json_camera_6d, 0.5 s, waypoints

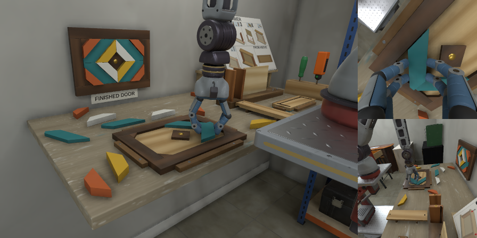R 85 23 690, -4 94 35, -100 -6 3, 33, tips 19 -23 147, 18 25 146, -18 24 147, -18 -25 146. Camera 287, 4 -94 -34
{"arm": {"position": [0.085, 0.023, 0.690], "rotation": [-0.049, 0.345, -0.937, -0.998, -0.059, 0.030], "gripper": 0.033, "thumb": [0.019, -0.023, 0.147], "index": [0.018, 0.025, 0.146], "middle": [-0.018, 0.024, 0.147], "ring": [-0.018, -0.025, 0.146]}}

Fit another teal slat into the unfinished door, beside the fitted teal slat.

{"arm": {"position": [0.084, 0.030, 0.693], "rotation": [-0.049, 0.344, -0.938, -0.998, -0.059, 0.030], "gripper": 0.018, "thumb": [0.019, -0.012, 0.143], "index": [0.018, 0.009, 0.142], "middle": [-0.018, 0.009, 0.142], "ring": [-0.018, -0.010, 0.142]}}
